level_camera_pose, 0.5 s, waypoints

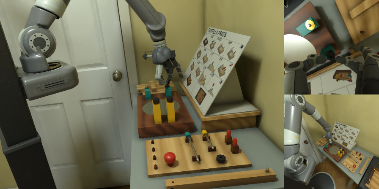R 87 346 1025, 13 99 1, 53 -7 85, 26, tips 0 -27 158, 30 95 176, 0 22 160, -30 95 176. Base. Camera 461, -4 36 93, 99 11 0
R522587506513599501553493585026t500500500i500500500m500500500r500500500 B500500500

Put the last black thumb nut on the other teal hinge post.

R523579483510600501564493576036t500497500i500529482m500506500r500529482
